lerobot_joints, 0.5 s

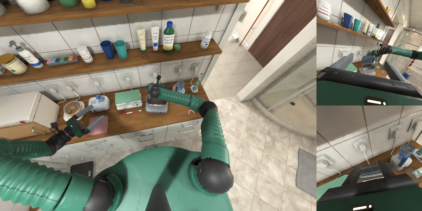R joints 30 106 86 89 25 -74 82, 714 -101 1095, 75 -16 -65, -20 -98 0, 65. L joints 62 51 11 117 72 81 22, 452 289 1241, 64 -76 -7, -75 -64 13, 110. Torso joints 887. Base. Camera 99 -9 1857, 48 -8 -87, -16 -99 0
{"right_j1.pos": 29.8, "right_j2.pos": 106.3, "right_j3.pos": 86.0, "right_j4.pos": 89.4, "right_j5.pos": 24.5, "right_j6.pos": -74.0, "right_j7.pos": 81.6, "right_grip.pos": 59, "left_j1.pos": 62.3, "left_j2.pos": 51.5, "left_j3.pos": 10.8, "left_j4.pos": 116.8, "left_j5.pos": 72.1, "left_j6.pos": 81.4, "left_j7.pos": 21.8, "left_grip.pos": 100, "t1.pos": 887.0, "forward.pos": 0.0, "left.pos": 0.0, "turn_left.pos": 0.0}

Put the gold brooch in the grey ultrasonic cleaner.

{"right_j1.pos": 35.0, "right_j2.pos": 106.0, "right_j3.pos": 86.9, "right_j4.pos": 103.5, "right_j5.pos": 25.6, "right_j6.pos": -82.1, "right_j7.pos": 81.9, "right_grip.pos": 59, "left_j1.pos": 62.3, "left_j2.pos": 51.6, "left_j3.pos": 10.8, "left_j4.pos": 116.8, "left_j5.pos": 72.0, "left_j6.pos": 81.4, "left_j7.pos": 21.6, "left_grip.pos": 100, "t1.pos": 888.3, "forward.pos": 0.0, "left.pos": 0.0, "turn_left.pos": 0.0}
